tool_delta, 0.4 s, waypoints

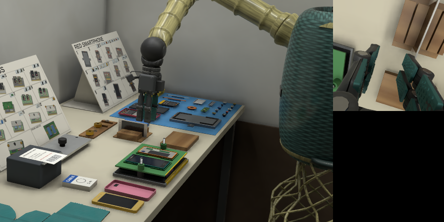R -30 592 1837, -4 99 -10, 36 11 93, 40. Base. Camera 1494, 2 30 95, 100 -7 0

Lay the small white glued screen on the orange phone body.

R529541502488500500500 B500500500
